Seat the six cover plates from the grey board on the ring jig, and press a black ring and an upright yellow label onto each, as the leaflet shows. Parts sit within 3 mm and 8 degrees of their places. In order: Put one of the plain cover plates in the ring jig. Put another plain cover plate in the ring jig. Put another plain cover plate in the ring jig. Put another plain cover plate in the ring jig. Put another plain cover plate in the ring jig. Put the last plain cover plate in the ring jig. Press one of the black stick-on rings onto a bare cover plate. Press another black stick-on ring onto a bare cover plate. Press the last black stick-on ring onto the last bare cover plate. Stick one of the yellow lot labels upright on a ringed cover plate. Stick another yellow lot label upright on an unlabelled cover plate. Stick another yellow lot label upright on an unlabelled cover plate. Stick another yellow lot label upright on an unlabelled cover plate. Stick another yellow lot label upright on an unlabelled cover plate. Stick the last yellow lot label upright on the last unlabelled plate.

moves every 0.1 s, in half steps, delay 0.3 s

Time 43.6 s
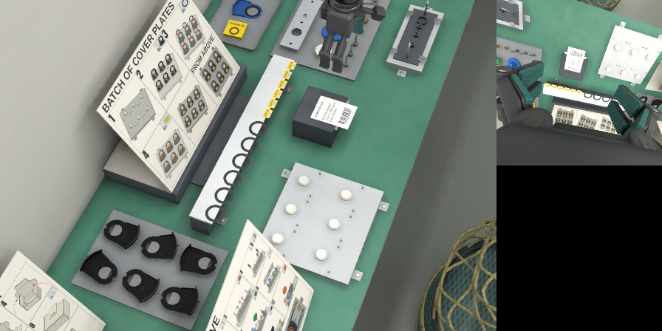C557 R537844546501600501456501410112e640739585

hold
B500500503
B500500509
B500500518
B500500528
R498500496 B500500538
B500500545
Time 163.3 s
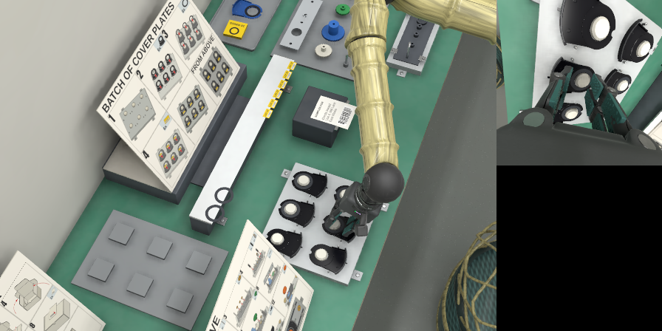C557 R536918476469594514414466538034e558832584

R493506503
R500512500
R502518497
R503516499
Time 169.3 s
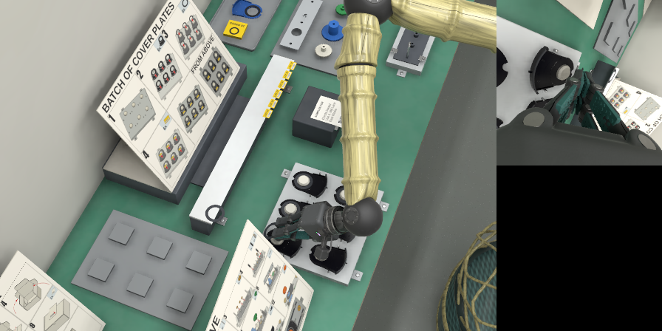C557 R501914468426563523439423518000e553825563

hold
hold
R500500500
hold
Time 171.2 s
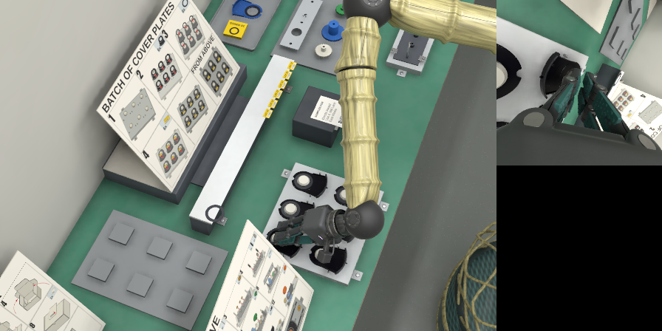C557 R502917468426564522439423518008e552827563

R503508499490500468500
R503510499489500465500
R501508498489500465500
R501508498489500465500
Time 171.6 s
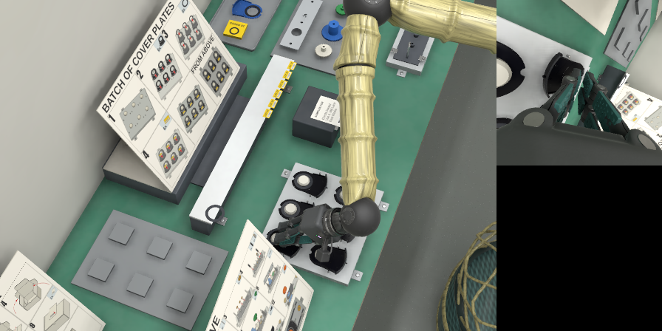C557 R503918467433571520432430520008e553828565

R500506500488498466500
R500504500489498469500
R500504500495500482500
hold
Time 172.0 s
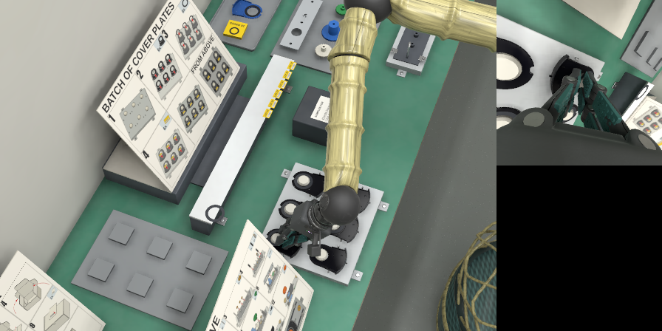C557 R503920467454588514416452525008e554831570

R504504498
R507506497500500500500
R509506496
R511504498
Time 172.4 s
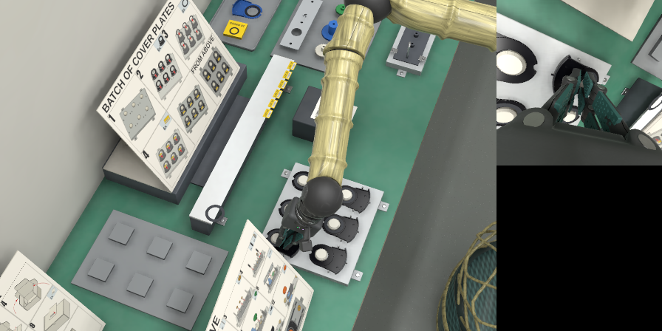C557 R503920467467594510410466527008e554833573

R506500499
R493492503500500500513
R486490503
R487490501500500500526
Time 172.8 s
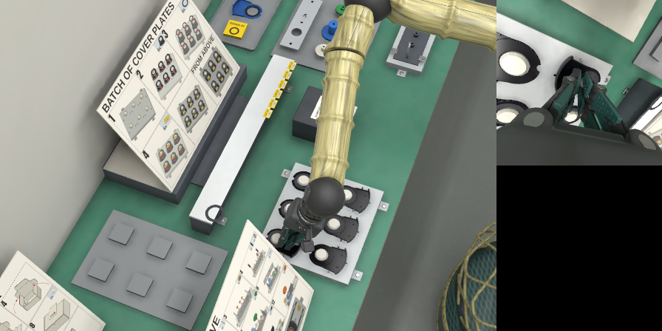C557 R504921467467594510410466527008e554833573

R493494500
hold
hold
hold
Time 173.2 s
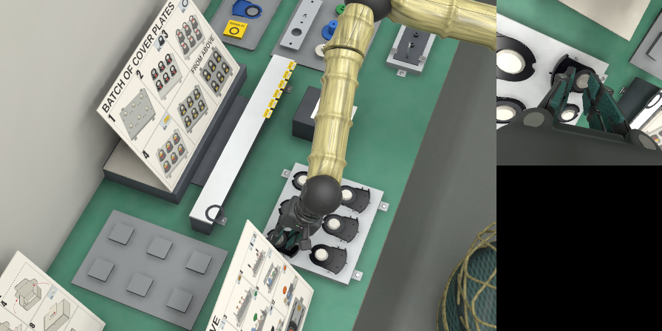C557 R502919467467594510410466527033e554832573

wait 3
R488498504
R479498508
R482502505
R494506501
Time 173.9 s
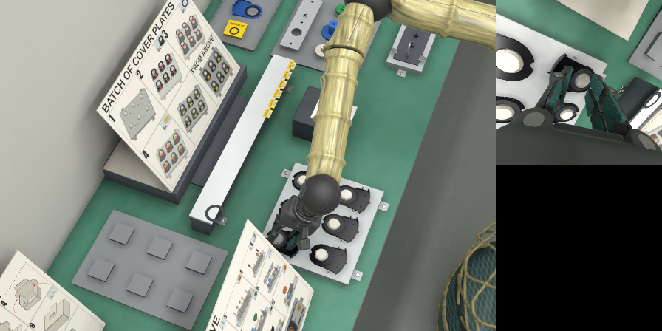C557 R502919468467594510410466527035e554832573

R501512498e499512502
R503520499e499516502
Re498514499
R497516501
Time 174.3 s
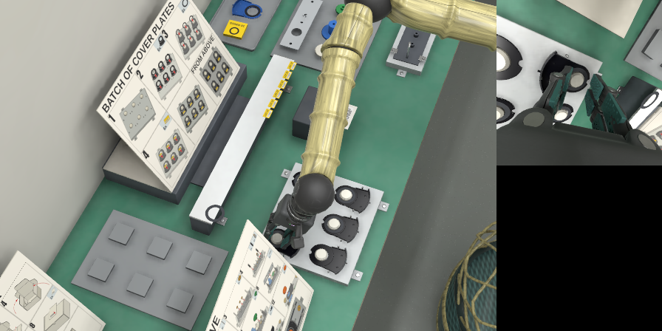C557 R499919469467594510410466527035e554832573

R497514501
hold
hold
hold
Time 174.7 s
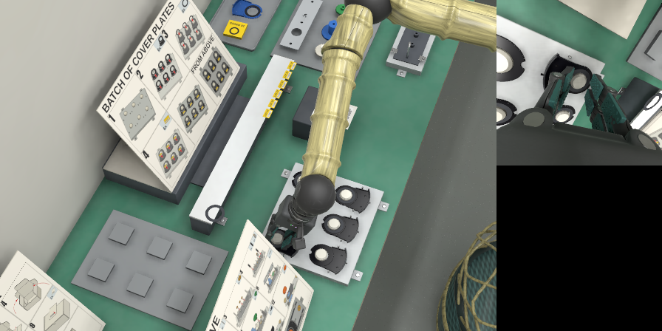C557 R499920468468594509410466527034e554834573

R493492503
R488472504501500506500
R469454509508500529500
R450444516515500552500
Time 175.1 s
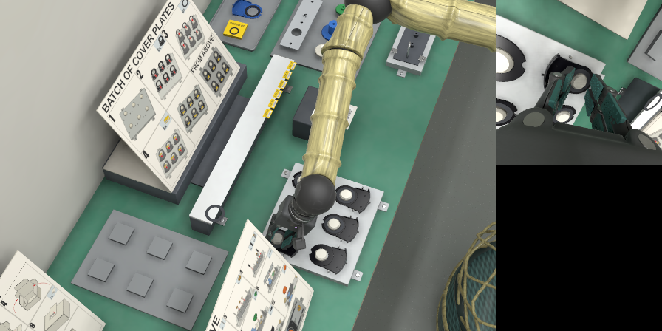C557 R499920468468594509410467527034e554834573

R435446520519500564500e502456482
R429448522521500568486e499468476
R431450523521500568500e497476472
R438452520519498564500e495484473
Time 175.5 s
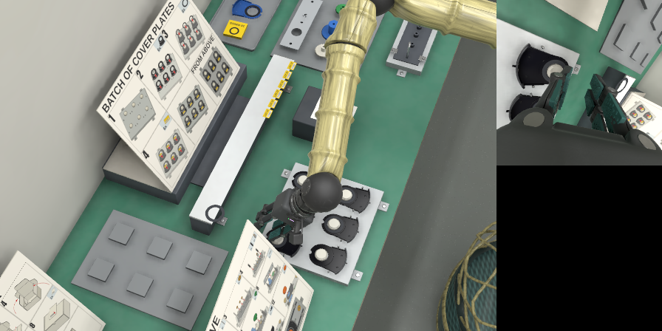C557 R491910471445582516421443523035e555827572

R455462514514498549500
R473476509509500531500
R485486505505500518500
R492492502504500509500
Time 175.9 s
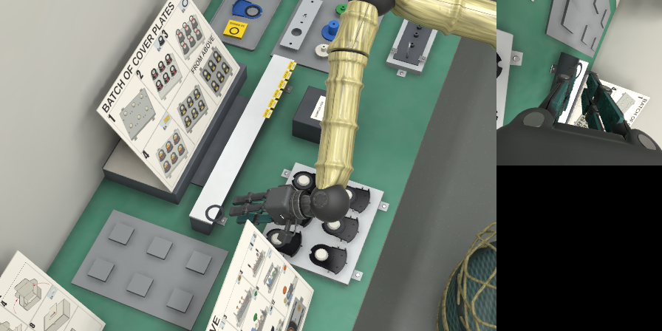C557 R477900476414546524456411512021e554821567

hold
hold
hold
hold
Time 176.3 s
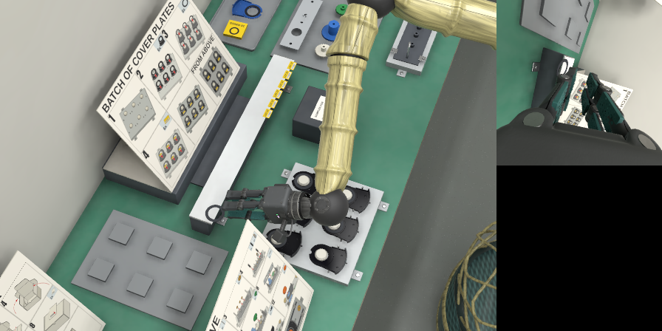C557 R474897477410535525466406509021e554820565

hold
R500516500
R500532500499500502500
R497544501
R494546501
R492538502
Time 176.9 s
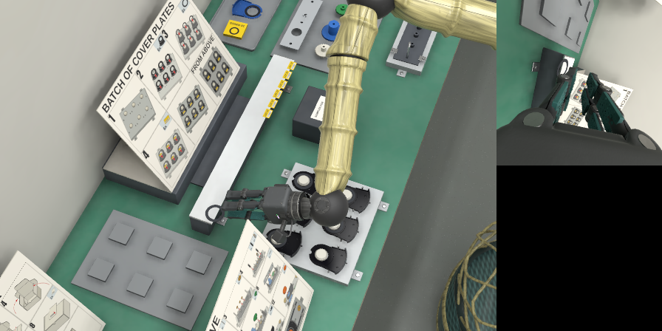C557 R474899477410535525466406509021e554821564

R488524504
R482514505
R481508504
R487500501
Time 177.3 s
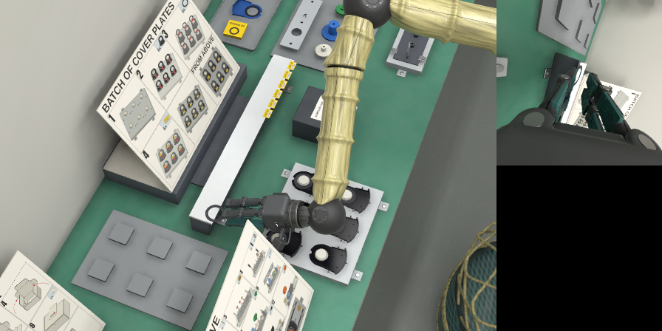C557 R472908477409534525467406510021e552827563

R494492501
R499488502
R500488500
hold
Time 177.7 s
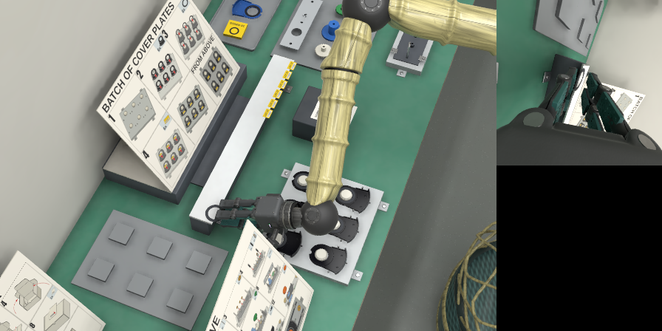C557 R469910478409534525467406509021e552828562

hold
R500500500500500500480
hold
hold
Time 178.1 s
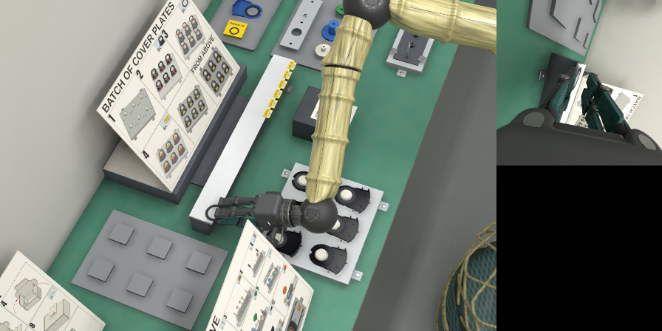C557 R469908478409534525467406510021e552827563

hold
hold
hold
R506488499
